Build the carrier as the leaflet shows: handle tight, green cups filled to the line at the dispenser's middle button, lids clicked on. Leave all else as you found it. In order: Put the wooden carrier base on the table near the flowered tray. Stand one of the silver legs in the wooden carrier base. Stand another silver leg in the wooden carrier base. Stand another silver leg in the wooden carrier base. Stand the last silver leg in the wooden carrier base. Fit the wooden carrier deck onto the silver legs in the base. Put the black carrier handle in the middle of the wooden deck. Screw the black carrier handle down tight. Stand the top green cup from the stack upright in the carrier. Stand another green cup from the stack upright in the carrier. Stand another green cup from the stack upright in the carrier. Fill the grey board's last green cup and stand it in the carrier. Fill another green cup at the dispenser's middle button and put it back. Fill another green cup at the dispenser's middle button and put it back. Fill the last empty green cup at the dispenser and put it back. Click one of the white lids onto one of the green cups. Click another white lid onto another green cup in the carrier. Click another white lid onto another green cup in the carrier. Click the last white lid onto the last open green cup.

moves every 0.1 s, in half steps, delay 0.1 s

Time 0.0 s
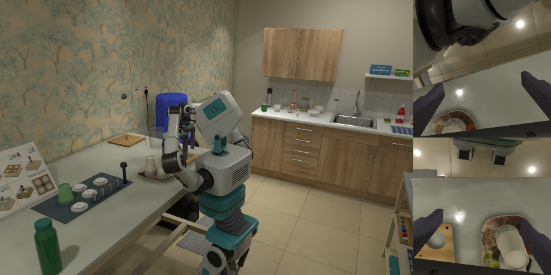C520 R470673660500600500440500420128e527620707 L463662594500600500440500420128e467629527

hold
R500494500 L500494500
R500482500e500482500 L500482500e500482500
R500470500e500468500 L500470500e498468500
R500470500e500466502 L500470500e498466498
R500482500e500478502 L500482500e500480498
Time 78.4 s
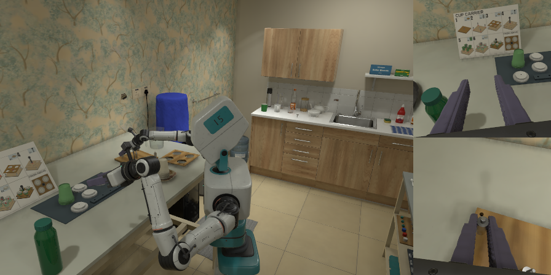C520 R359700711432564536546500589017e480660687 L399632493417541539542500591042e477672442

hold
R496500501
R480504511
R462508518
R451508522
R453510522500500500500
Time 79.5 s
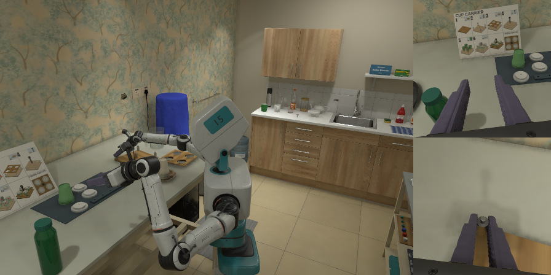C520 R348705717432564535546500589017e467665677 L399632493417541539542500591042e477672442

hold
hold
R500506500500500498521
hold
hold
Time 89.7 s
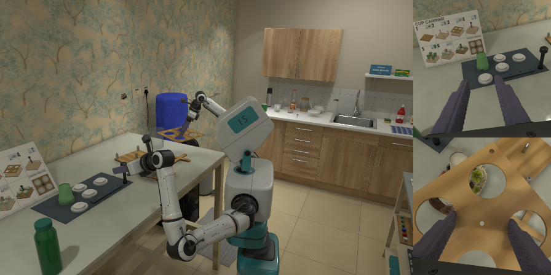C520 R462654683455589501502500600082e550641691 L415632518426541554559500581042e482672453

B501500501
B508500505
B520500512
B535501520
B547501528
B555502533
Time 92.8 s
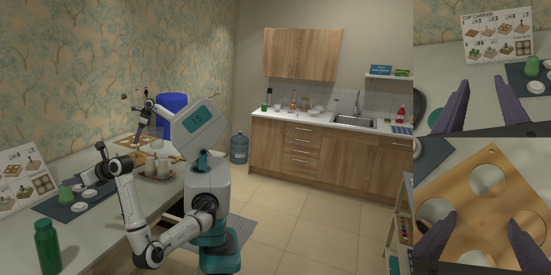C520 R387674704464593494487501599082e474651696 L377632492417541537541500591042e456672443

R521568573503500492500
R519564554501500494500
R512552535501500496500
R507528518
R503508505
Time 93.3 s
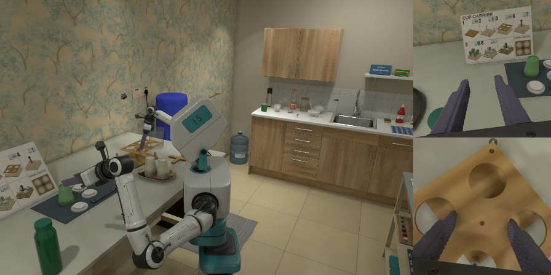C520 R392691721469595496487500599082e476658698 L377632492417541537541500591042e457672443

hold
hold
hold
hold
R473506493498500510500
R449514489497500518500
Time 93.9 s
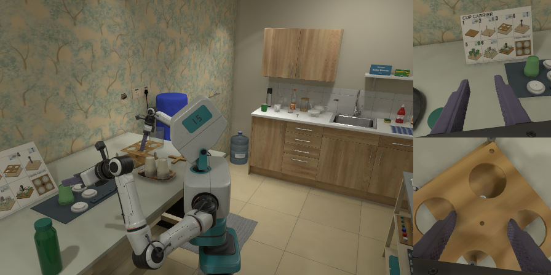C520 R392693722470595496487500599082e476658698 L377632492417541537541500591042e456672443

R449522489497502518500
R461522493497502516500
R478514496
hold
hold
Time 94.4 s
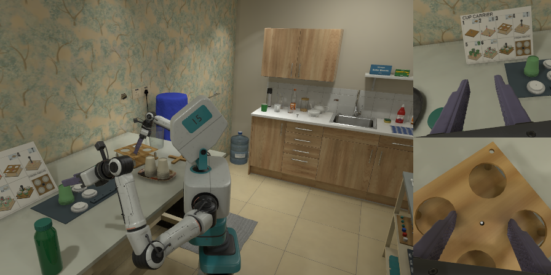C520 R381697720458590494488501599082e476662699 L377632492417541537541500591042e456672443

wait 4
R502498500
hold
hold
hold
R500502500
R500506500
R500508500
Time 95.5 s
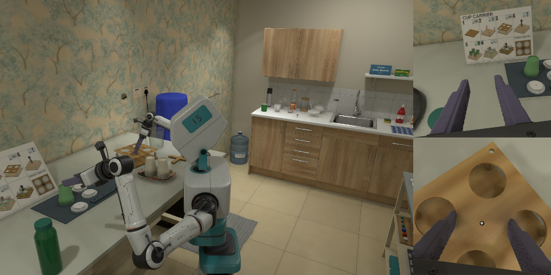C520 R381697720457590494488501599082e477662699 L377632492417541537541500591042e456672443

R500510500500500502500
R500510498
R500510500
R500510500
R500510500
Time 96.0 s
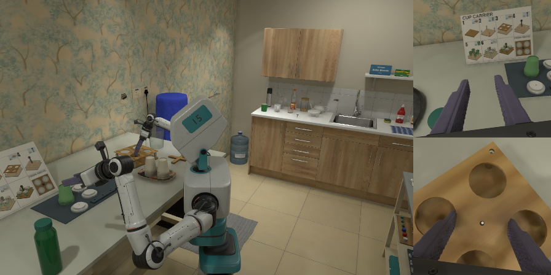C520 R381700719457590494488501599082e478663700 L377632492417541537541500591042e456672443

R500510500
R500510500
R500510498
R500508500
R500508500
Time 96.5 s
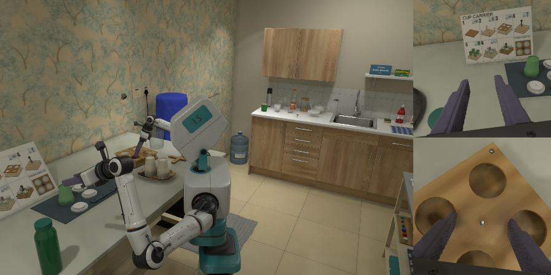C520 R381703719457590494488500599082e478664700 L377632492417541537541500591042e456672443

hold
R500500500500500500500
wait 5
R500500500500500500518
hold
hold
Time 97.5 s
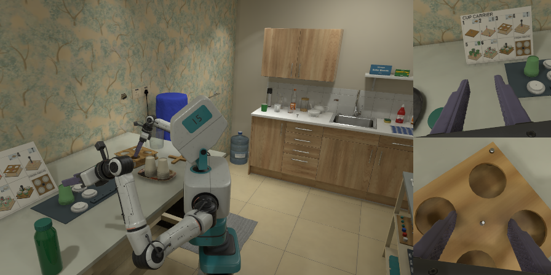C520 R381703719457590494488501599082e478664700 L377632492417541537541500591042e456672443

hold
R500500500500500502500
hold
R500498502
R500478502
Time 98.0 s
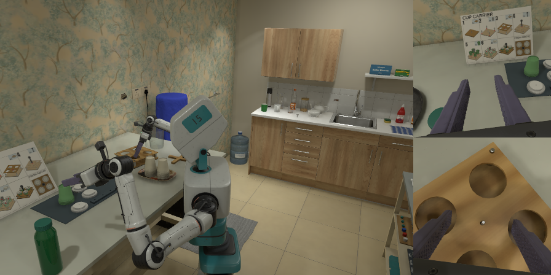C520 R381703719457590494488501599100e479664700 L377632492417541537541500591042e456672443

R500454498
R498438489500498500497
R494432479498494502500
R486428455495486503500
R478426433495480507500
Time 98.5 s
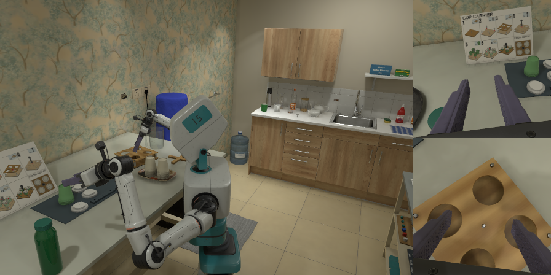C520 R381690717456590492486501599100e475660698 L377632492417541537541500591042e456672443

R473424424494478509500
R474422422494476511480
R476422422494476511500
R476424422494478511494
R476424422494478511500e475458469
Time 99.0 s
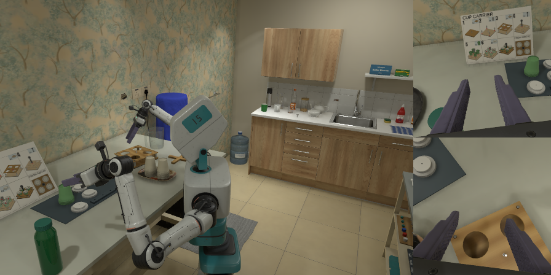C520 R374669697452585478465504594077e468651693 L377632492417541537541500591042e456672443

R474422422494478513500e474460467
R476420422496478513500
R476424422496478513500
R474422422495480515500
R475422424493480515500
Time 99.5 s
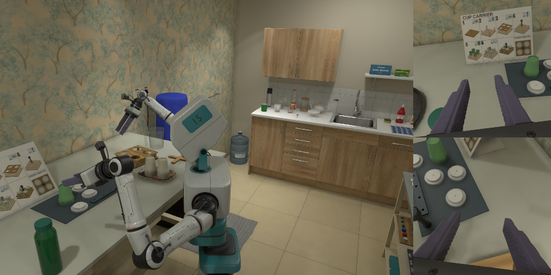C520 R367648676448578464446503584072e459641683 L377632492417541537541500591042e457672443

R480432433496482513500
R483448446496486511500
R489470470
R496490491500498502500
hold
